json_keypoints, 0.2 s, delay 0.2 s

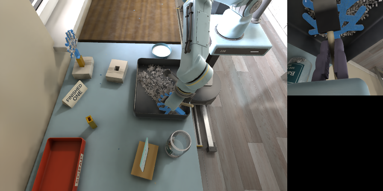R 562 -364 68, -6 -7 -100, -76 64 0, 9. Base. Camera 865 -498 614, -51 0 -86, -2 100 1
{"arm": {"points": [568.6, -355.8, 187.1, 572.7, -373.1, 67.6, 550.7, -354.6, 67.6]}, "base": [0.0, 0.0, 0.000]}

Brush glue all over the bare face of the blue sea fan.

{"arm": {"points": [575.2, -348.1, 186.8, 578.0, -360.1, 67.1, 562.7, -347.3, 67.1]}}
